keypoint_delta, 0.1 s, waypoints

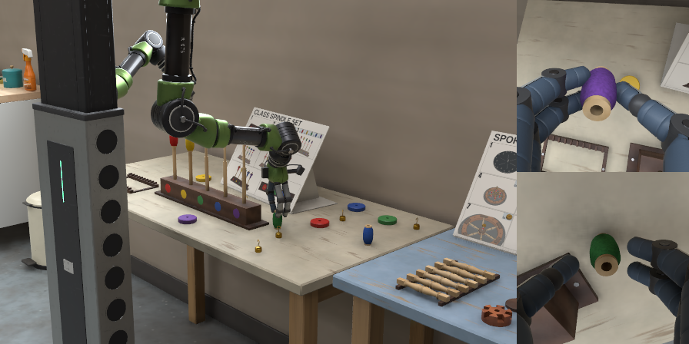R 55 683 2075, 2 100 -5, 38 -6 -93, 40, tips 0 -29 145, 12 28 146, -12 28 146. L -255 429 2579, 28 79 55, 71 21 -67, 18, tips 0 17 145, 12 -19 146, -12 -17 146. Base. Camera 740, 0 26 96, 100 0 0

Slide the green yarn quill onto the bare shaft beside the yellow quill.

R498522498509499481492501520t500511500i500489500m500490500 L500500502490498509511504489t500487496i500511496m500511496 B500500500
